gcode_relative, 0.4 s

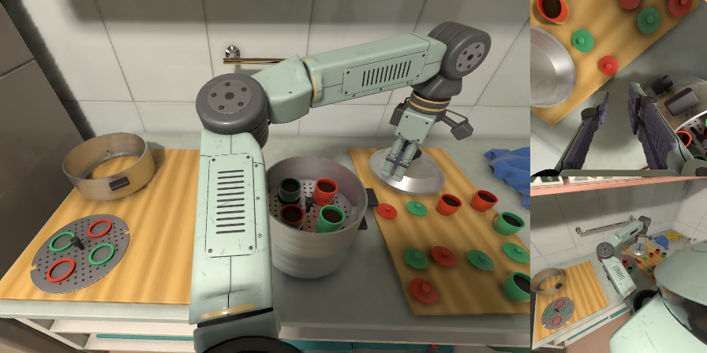R 627 -354 184, 0 1 -100, -69 73 1, 28. Base. Camera 238 -10 560, 72 -9 -69, -12 -99 0

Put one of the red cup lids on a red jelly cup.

G91 G1 X-0.3 Y-29.6 Z-74.9
